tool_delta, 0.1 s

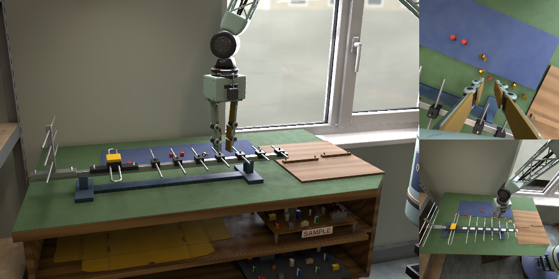R 50 424 1319, 0 100 0, 87 0 49, 33. Base. Camera 1293, 0 29 96, 100 0 0

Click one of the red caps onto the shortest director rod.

R500500517500500500492
